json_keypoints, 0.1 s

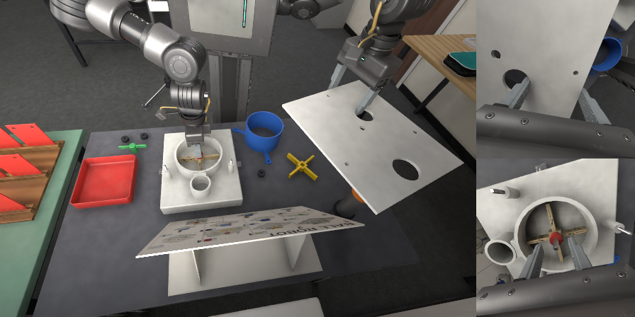R 498 -3 120, 0 0 -100, -96 -30 0, 45. L 441 371 337, -1 -1 -100, -81 -59 1, 82. Base. Camera 907 162 667, -58 -5 -81, -15 99 5
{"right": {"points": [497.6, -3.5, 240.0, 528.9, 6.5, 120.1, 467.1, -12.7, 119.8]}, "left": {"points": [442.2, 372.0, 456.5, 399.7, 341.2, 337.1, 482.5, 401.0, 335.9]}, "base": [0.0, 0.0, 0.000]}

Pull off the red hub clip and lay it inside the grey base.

{"right": {"points": [496.8, -3.7, 238.3, 528.2, 6.3, 118.5, 466.3, -12.9, 118.2]}, "left": {"points": [440.3, 371.2, 458.3, 403.6, 344.2, 338.1, 478.2, 398.2, 338.6]}}
